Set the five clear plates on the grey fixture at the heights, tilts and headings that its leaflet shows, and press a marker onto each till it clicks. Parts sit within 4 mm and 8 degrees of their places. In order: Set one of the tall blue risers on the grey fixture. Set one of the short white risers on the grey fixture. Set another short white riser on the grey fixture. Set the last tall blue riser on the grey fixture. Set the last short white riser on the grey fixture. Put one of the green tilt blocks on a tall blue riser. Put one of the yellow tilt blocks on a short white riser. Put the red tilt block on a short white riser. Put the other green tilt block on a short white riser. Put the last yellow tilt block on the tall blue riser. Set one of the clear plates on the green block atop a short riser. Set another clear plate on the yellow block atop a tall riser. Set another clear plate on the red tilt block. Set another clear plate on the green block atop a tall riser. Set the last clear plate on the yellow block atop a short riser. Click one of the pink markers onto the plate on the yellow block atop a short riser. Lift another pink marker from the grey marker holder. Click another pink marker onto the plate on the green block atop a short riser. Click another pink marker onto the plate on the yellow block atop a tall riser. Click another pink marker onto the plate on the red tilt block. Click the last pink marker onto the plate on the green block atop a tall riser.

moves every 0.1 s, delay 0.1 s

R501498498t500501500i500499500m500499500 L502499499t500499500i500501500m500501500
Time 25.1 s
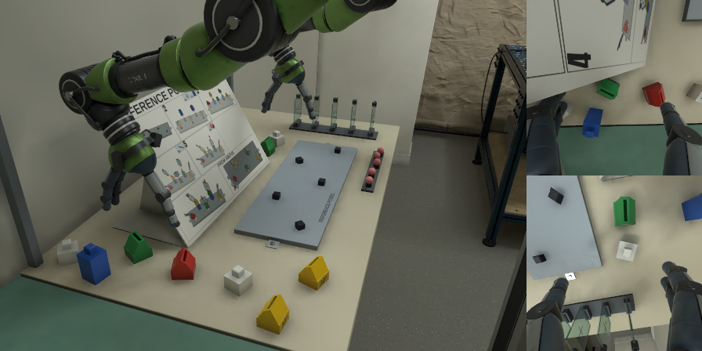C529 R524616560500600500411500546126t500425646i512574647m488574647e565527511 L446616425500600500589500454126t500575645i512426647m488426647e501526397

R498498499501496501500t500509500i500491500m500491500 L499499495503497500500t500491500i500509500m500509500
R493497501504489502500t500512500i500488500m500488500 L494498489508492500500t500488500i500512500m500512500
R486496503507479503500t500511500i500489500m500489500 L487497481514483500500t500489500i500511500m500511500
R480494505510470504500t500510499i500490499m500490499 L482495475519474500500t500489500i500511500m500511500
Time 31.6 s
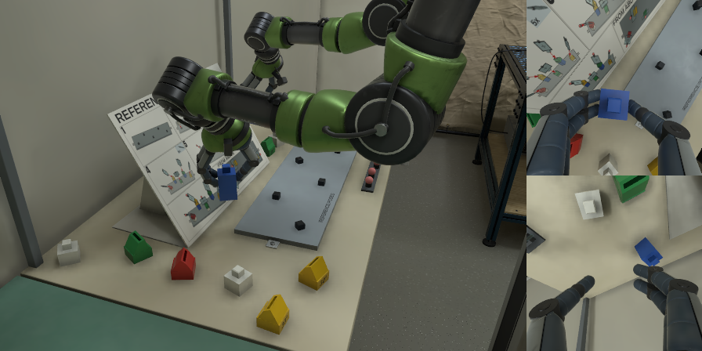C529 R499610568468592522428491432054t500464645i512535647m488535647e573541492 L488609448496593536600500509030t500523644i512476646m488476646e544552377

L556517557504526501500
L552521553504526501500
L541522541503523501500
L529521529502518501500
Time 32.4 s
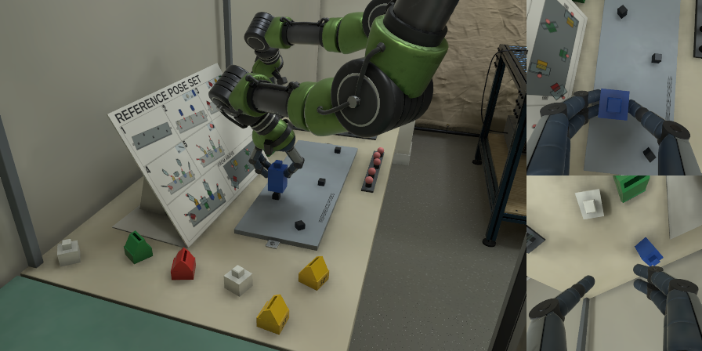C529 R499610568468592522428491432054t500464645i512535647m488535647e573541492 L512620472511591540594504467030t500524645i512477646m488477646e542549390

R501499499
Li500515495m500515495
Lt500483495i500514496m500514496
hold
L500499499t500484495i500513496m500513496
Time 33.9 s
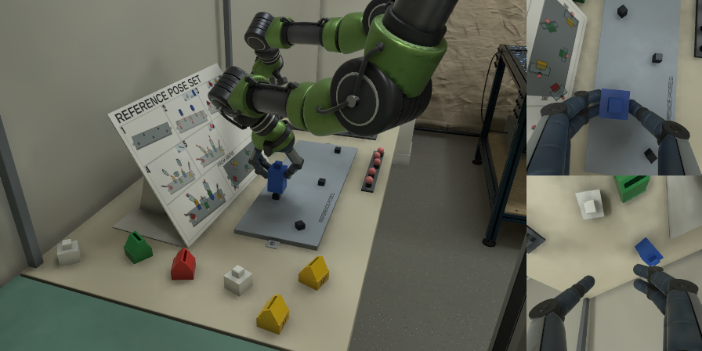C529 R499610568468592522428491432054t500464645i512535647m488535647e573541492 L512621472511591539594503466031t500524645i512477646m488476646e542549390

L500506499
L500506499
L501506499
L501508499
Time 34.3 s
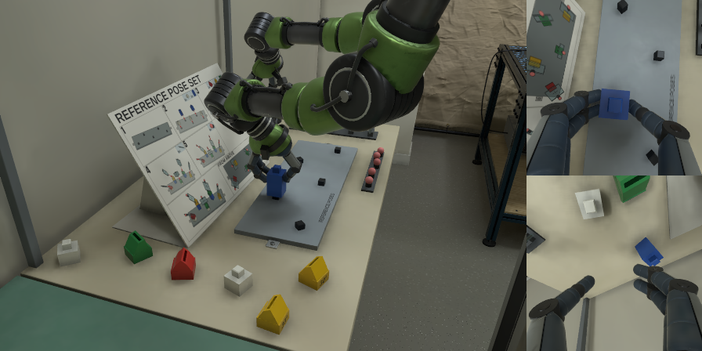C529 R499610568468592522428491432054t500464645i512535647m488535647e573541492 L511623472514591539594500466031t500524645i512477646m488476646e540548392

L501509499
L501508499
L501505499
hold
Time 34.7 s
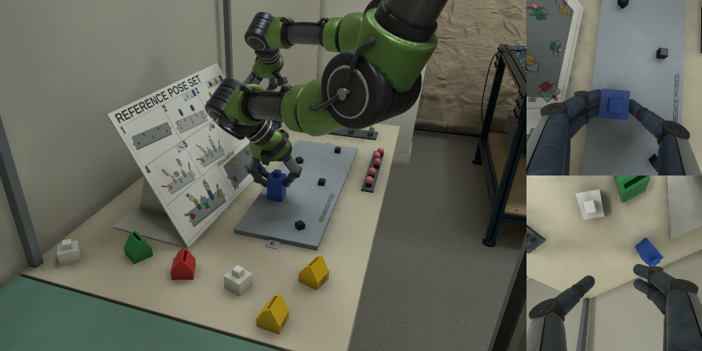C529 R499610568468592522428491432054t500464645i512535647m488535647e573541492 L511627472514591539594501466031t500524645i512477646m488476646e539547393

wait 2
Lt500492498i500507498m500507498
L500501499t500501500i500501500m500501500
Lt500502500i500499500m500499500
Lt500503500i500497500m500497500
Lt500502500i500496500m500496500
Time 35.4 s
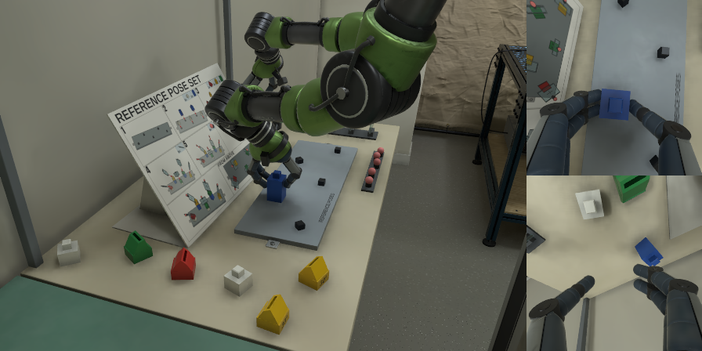C529 R499610568468592522428491432054t500464645i512535647m488535647e573541492 L511627472513591539594501466033t500526645i512476646m488476646e539547393

L501500499t500502500i500497500m500497500
hold
Li500499500m500499500
L501493499t500507500i500493500m500493500
L501484499
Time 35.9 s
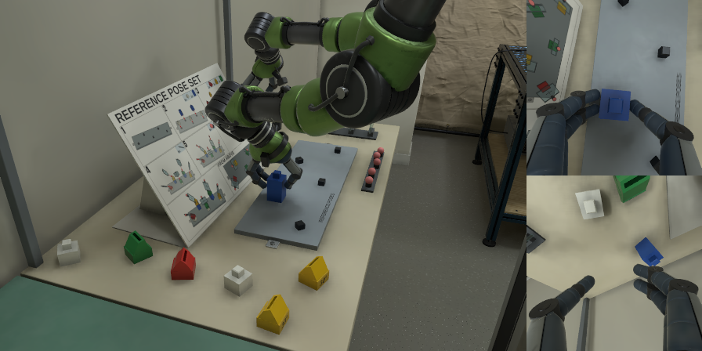C529 R499610568468592522428491432054t500464645i512535647m488535647e573541492 L511627472514591539594501466039t500529645i512472646m488472646e539547393

L500474495499498500500
L498468489498494499500
L494468476495486498500
L490473461493479497500
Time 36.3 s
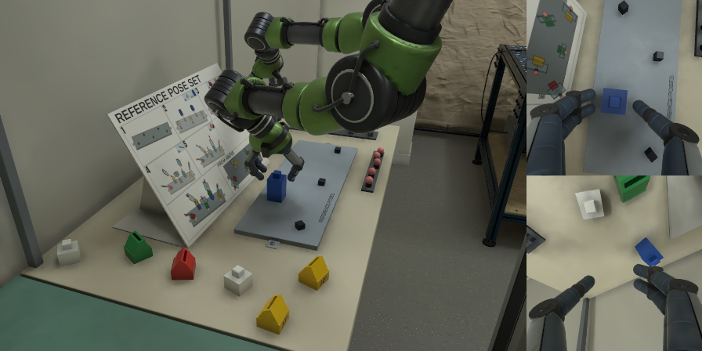C529 R499610568468592522428491432054t500464645i512535647m488535647e573541492 L511620471513592538595500468052t500535645i512466646m488466646e541549391

L486481447491473497500
L484488437490471497500
L483495432489470497500
L483499430489471497500
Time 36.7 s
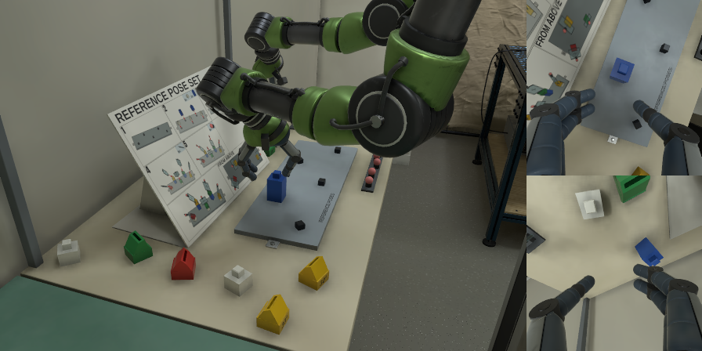C529 R499610568468592522428491432054t500464645i512535647m488535647e573541492 L505613453505595531600495500052t500535645i512466646m488466646e550553376

L483503430489471497500
L484506431489471497500
L484509431488470497500
L484512432488470497500
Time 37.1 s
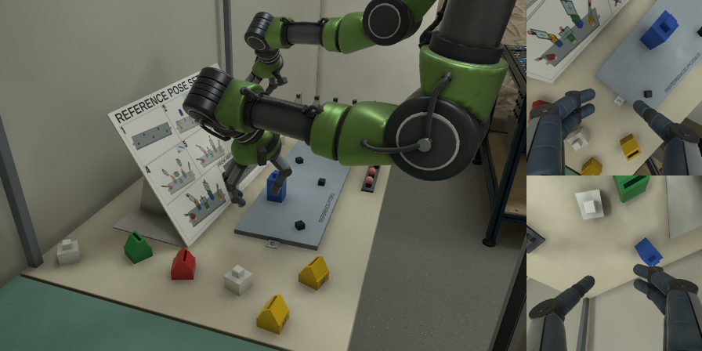C529 R499610568468592522428491432054t500464645i512535647m488535647e573541492 L500613433500598521595493530052t500535645i512466646m488466646e556554369

L485516436488470497500
L487521441489470498500
L490523452490473498500
L493522464492478498500
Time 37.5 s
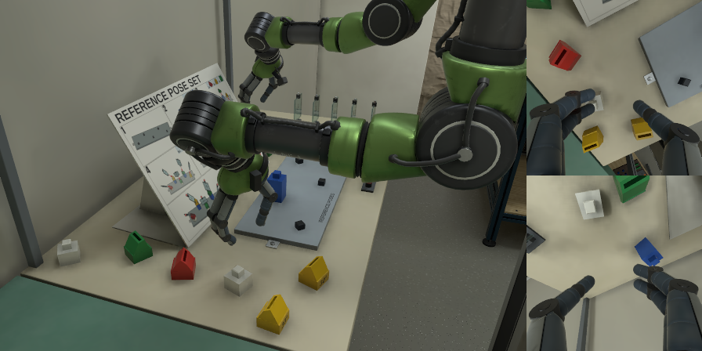C529 R499610568468592522428491432054t500464645i512535647m488535647e573541492 L494618411499600508579496561052t500535645i512466646m488466646e561554366

L496517478494485499500
L498510489
L500504496498496500500
hold
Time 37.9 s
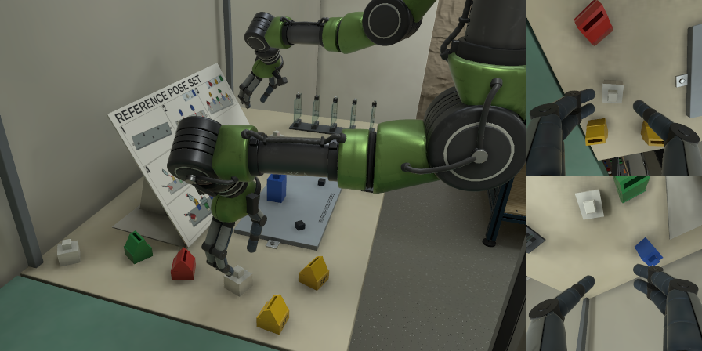C529 R499610568468592522428491432054t500464645i512535647m488535647e573541492 L492625401500600500564500576052t500535645i512466646m488466646e563554365

L501500499
hold
L500502499
L500511499
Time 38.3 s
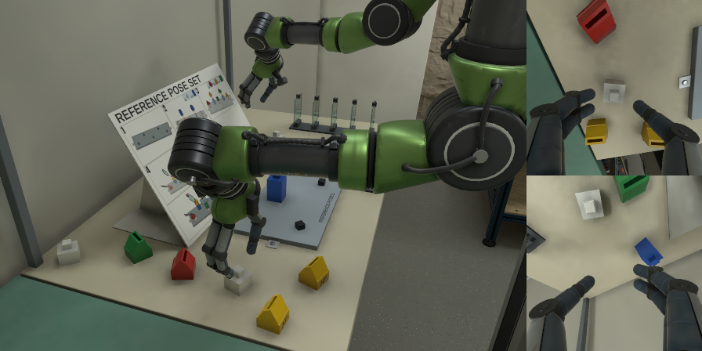C529 R499610568468592522428491432054t500464645i512535647m488535647e573541492 L492625401500600500564500577052t500535645i512466646m488466646e563554365

L500521500t500497500i500503500m500503500
L501528500t500495500i500504500m500504500
L501528500t500498500i500503500m500503500
L501520499t500493499i500505499m500505499
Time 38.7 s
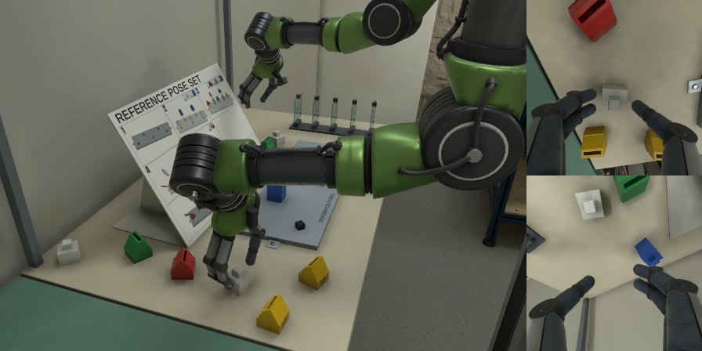C529 R499610568468592522428491432054t500464645i512535647m488535647e573541492 L492632401501600500564500577047t500532645i512468646m488468646e561554366

Lt500501500i500500501m500500501
Lt500501501i500499501m500499501
L501500499500500501500t500498501i500503501m500503501
Li500505500m500505500
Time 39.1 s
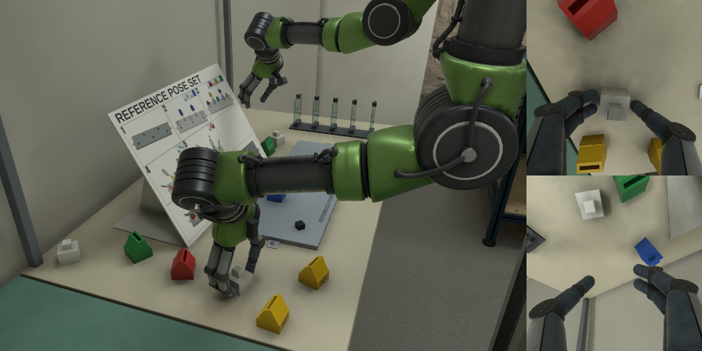C529 R499610568468592522428491432054t500464645i512535647m488535647e573541492 L492636401500600500564500577046t500532645i512469647m488469647e560554366

Lt500495500i500506500m500506500
Lt500495500i500506500m500506500
Lt500499500i500501500m500501500
Lt500492498i500506498m500506498
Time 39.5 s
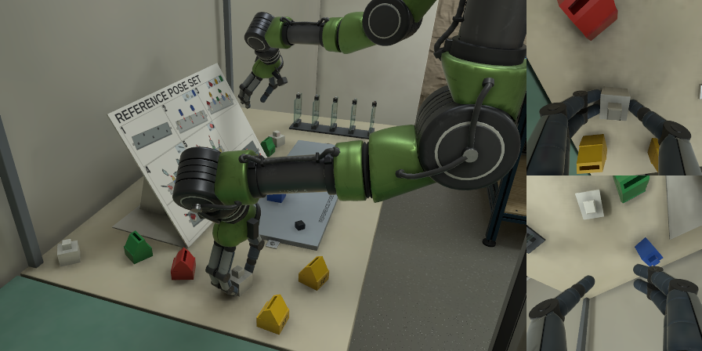C529 R499610568468592522428491432054t500464645i512535647m488535647e573541492 L492636401500600500564501577034t500526645i512475647m488475647e560554366

Lt500485495i500512496m500512496
Lt500480493i500515495m500515495
hold
Li500515496m500515496
Lt500483494
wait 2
L503491503500502500500
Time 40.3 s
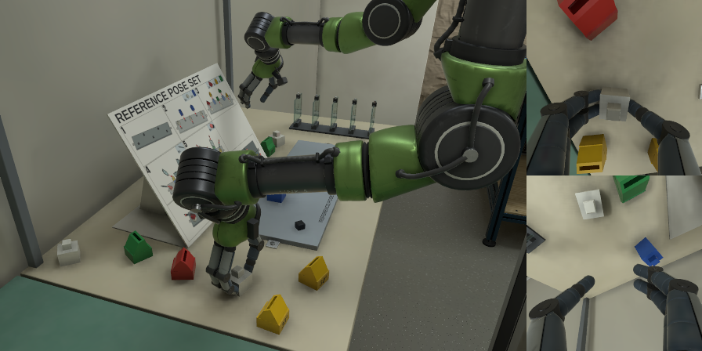C529 R499610568468592522428491432054t500464645i512535647m488535647e573541492 L492636401500600500564501577030t500524645i512476646m488476646e560554366

L507482508500504500500t500484495i500514496m500514496
L516474521500508500500
L525472534499512500500t500485495m500513496
L534475546499515500500i500513496
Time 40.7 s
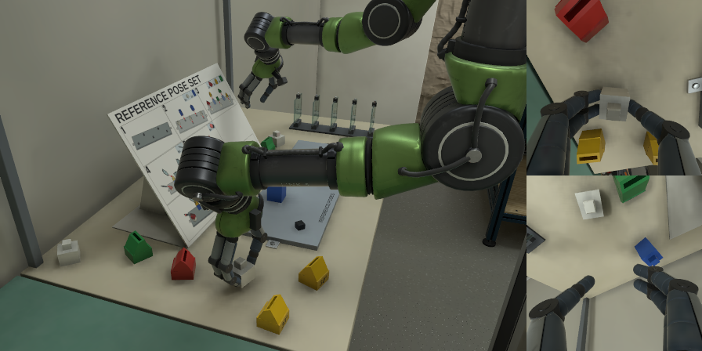C529 R499610568468592522428491432054t500464645i512535647m488535647e573541492 L494631404500600499567501574030t500524645i512476646m488476646e562554365

L540480554500516500500
L544486557500516500500
L544491558501516500500
L543497556501516501500
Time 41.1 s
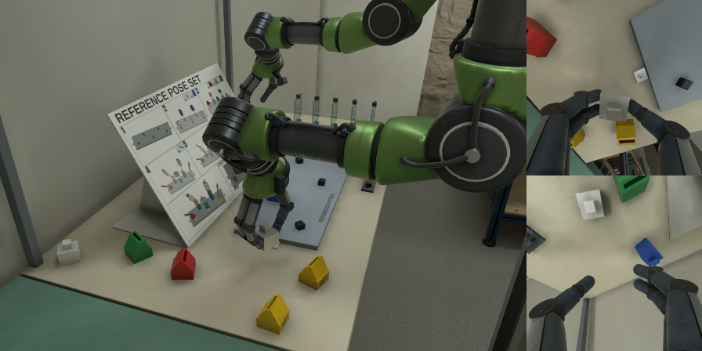C529 R499610568468592522428491432054t500464645i512535647m488535647e573541492 L506624420499600498579502562030t500524645i512476646m488476646e564554364

L540503552501515501500
L533508542500513501500
L525511530500511501500
L514509517
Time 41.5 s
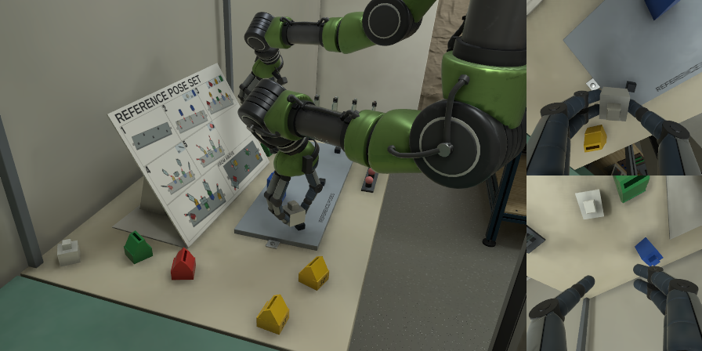C529 R499610568468592522428491432054t500464645i512535647m488535647e573541492 L520625438497600498588504547030t500524645i512476646m488476646e561554366

L507505507
hold
hold
hold
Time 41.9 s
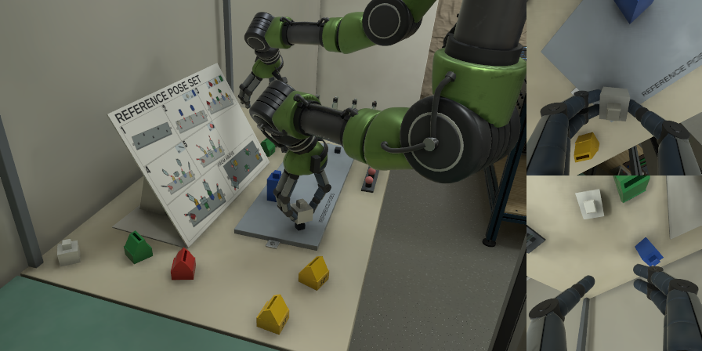C529 R499610568468592522428491432054t500464645i512535647m488535647e573541492 L523627442496600498591504541030t500524645i512476646m488476646e560554368

L500502499501500499500
L499505499502500498500
L499506499
L500506499
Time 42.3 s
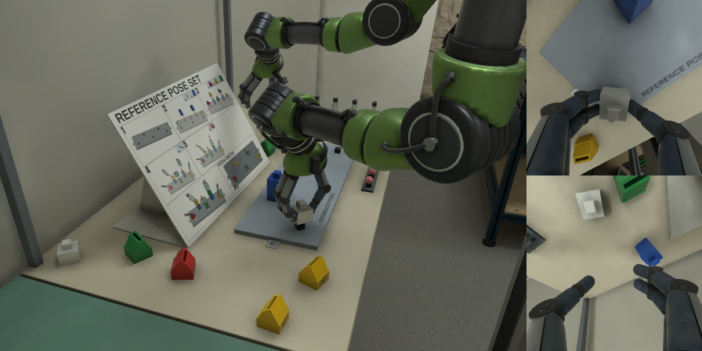C529 R499610568468592522428491432054t500464645i512535647m488535647e573541492 L523628442497600499591503541030t500524645i512476646m488476646e560554368

L501506499
L501507499
L501508499
L500509499
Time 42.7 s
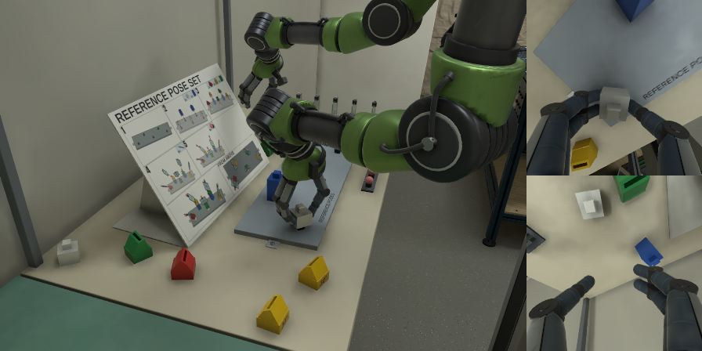C529 R499610568468592522428491432054t500464645i512535647m488535647e573541492 L523630442498600500591502541030t500524645i512476646m488476646e559554368

L500508499
L500507499
L501504500
hold
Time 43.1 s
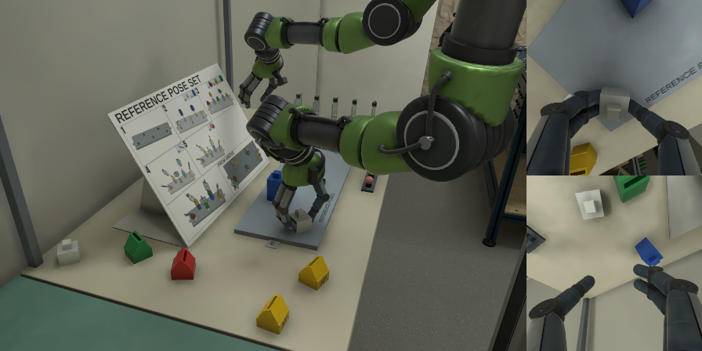C529 R499610568468592522428491432054t500464645i512535647m488535647e573541492 L523633442498600500591502541030t500524645i512476646m488476646e559554369

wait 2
Lt500492498i500507498m500507498
Lt500499500i500501500m500501500
Lt500502500i500499500m500499500
Lt500503500i500497500m500498500
Lt500503500i500497500m500497500
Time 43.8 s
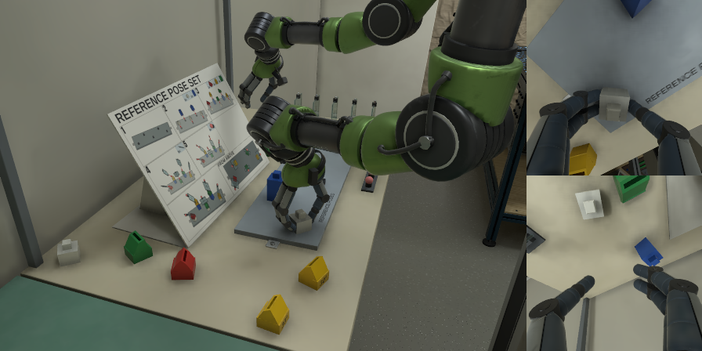C529 R499610568468592522428491432054t500464645i512535647m488535647e573541492 L523633442498600500591502542033t500525645i512475647m488475647e559554369

hold
Li500498500m500498500
Lt500502500
L501494498t500508500i500493500m500493500
L500486499
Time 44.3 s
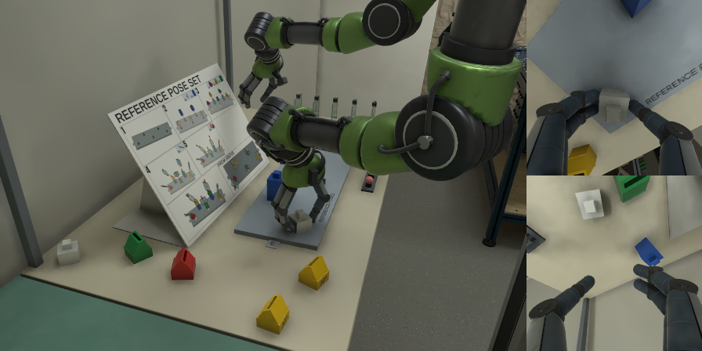C529 R499610568468592522428491432054t500464645i512535647m488535647e573541492 L523634443498600500591502541039t500528645i512472647m488472647e559554369

L499475500501499500500t500506501
L497467503502497500500
L488468506504493501500
L475477509506488502500
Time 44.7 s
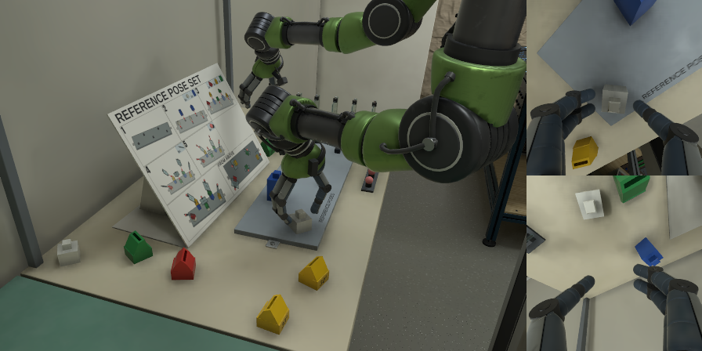C529 R499610568468592522428491432054t500464645i512535647m488535647e573541492 L522625443498600501590501543053t500536646i512466647m488466647e560554367

L467489507506487504500
L468501503504489505500
L477506499502493504500
hold
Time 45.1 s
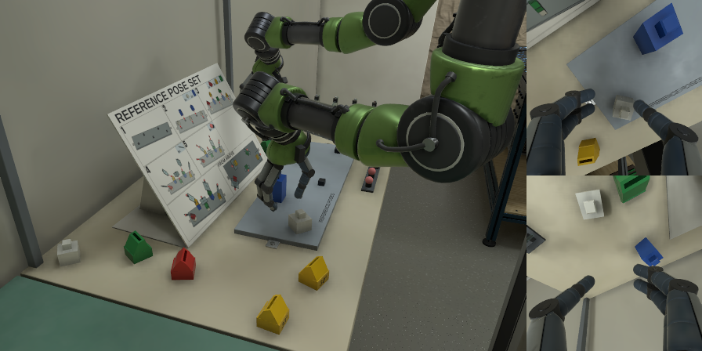C529 R499610568468592522428491432054t500464645i512535647m488535647e573541492 L513622446494600506584501554053t500536646i512465647m488465647e559554369

L496502498
hold
hold
hold
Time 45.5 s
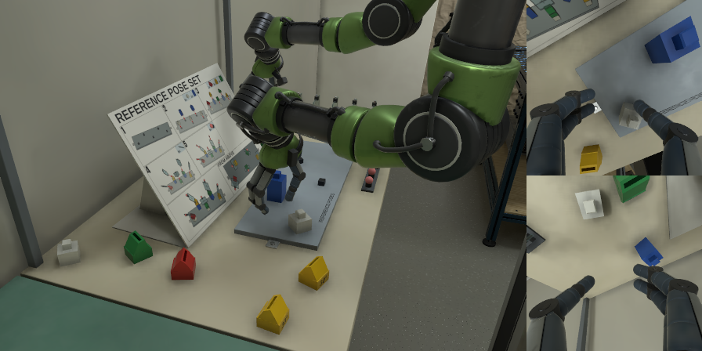C529 R499610568468592522428491432054t500464645i512535647m488535647e573541492 L510623445492599507582502557053t500536646i512465647m488465647e558554369

hold
R500498499 L500499499
Re500507500 Le500507500
Re501513499 Le500513500
Re501520499 L501499499e501519499
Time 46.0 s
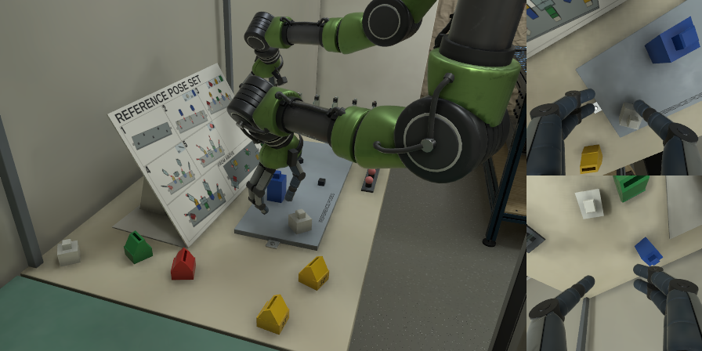C529 R499610568468592522428491432054t500464645i512535647m488535647e573541492 L510623445492599507582503557053t500536646i512465647m488465647e558554369

R501498499e501522499 Le500521500
Re500523499 Le500522500
Re500522500 Le500522500
R501499499e499520500 L501500499e499520501
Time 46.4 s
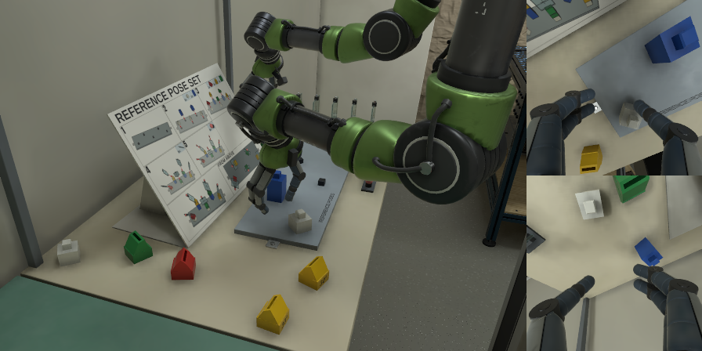C529 R499609568468592522428491432054t500464645i512535647m488535647e574551492 L510623445492599507582503557053t500536646i512465647m488465647e559563368

Re499516500 Le499517501
R501500499
hold
hold
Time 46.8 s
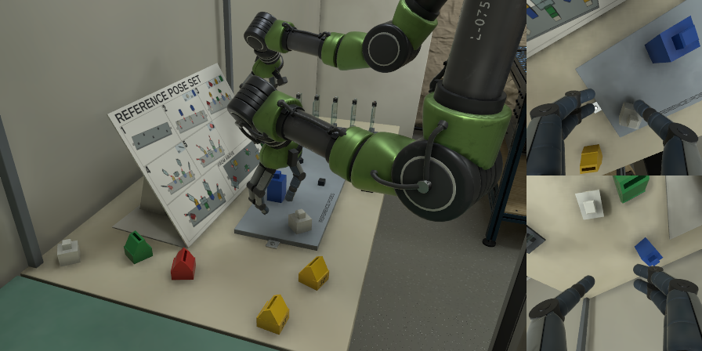C529 R499610568468592522428491432054t500464645i512535647m488535647e574555492 L510623445492599507582503557053t500536646i512465647m488465647e559567368

L499500498
L490498493501497501500
L479496487502492501500
L463493477503487502500
L450491470504482503500
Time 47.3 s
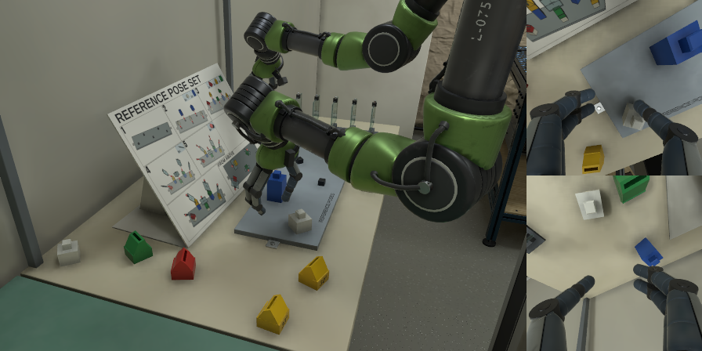C529 R499610568468592522428491432054t500464645i512535647m488535647e574555492 L507622444491599507581502559053t500536646i512465647m488465647e559567368

L440489464505479503500
L435488462506478504500
L432488461506477504500
L431488461505476505500
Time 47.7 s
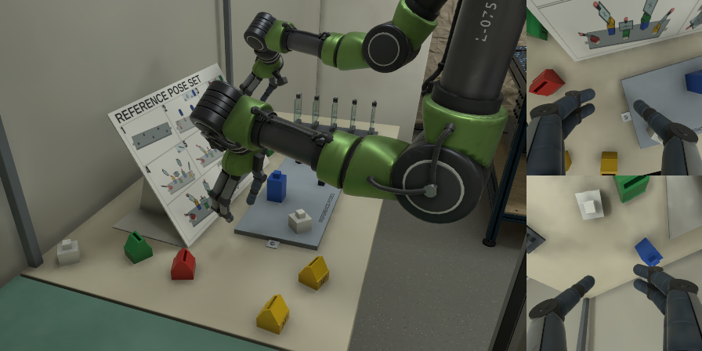C529 R499610568468592522428491432054t500464645i512535647m488535647e574555492 L488619434487599511565500576053t500536646i512465647m488465647e557567368

L430489463505476505500
L430490465505475505500
L428491470504475506500
L427492475503474506500
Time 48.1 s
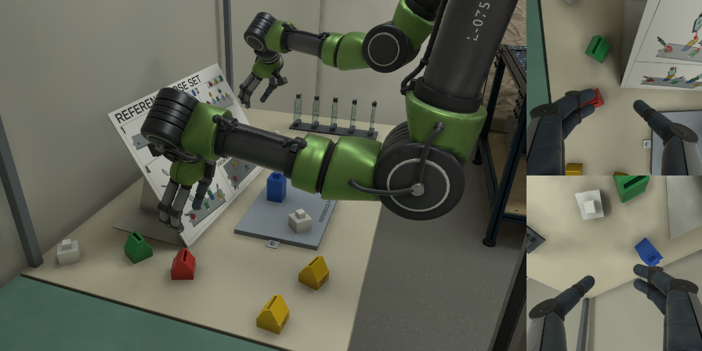C529 R499610568468592522428491432054t500464645i512535647m488535647e574555492 L464616422479597513542497591053t500536646i512465647m488465647e550567370

L426496485502473506500
L426500495500473506500
L427505506499472507500
L430509513497472507500
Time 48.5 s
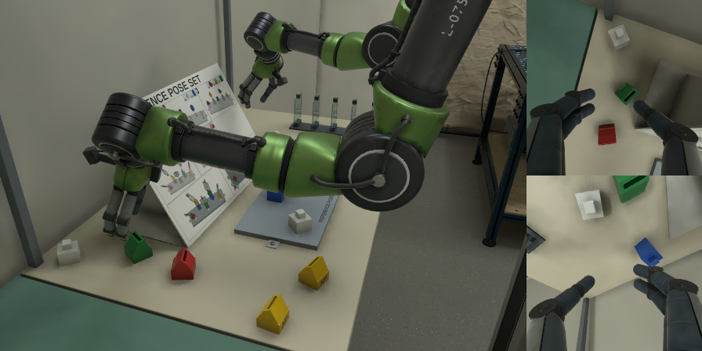C529 R499610567468592522428491432054t500464645i512535647m488535647e574555492 L436615416470595506509496600053t500536646i512465647m488465647e533563373

R501499500 L437514517497472507500
L445518518496474507500
L460519515497478506500
L474517511498484505500
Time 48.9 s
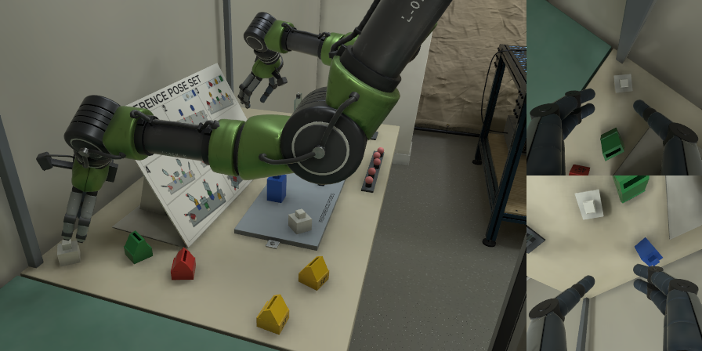C529 R499610568468592522428491432054t500464645i512535647m488535647e574555492 L416619420464593494481499598053t500536646i512465647m488465647e522558379

L487511507499490504500
hold
hold
hold
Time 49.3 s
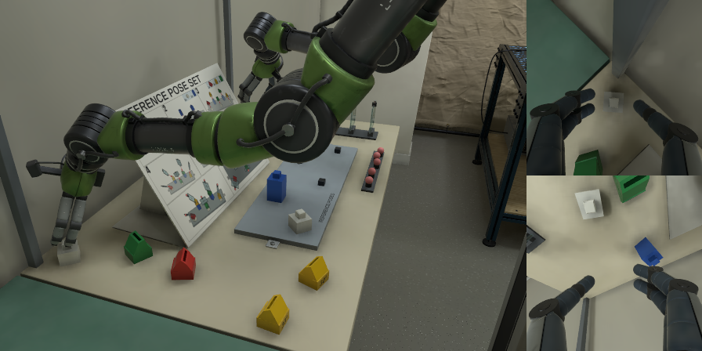C529 R499610568468592522428491432054t500464645i512535647m488535647e574555491 L409624423462592486467500594053t500536646i512465647m488465647e516554383

L501500500
hold
hold
L501512500
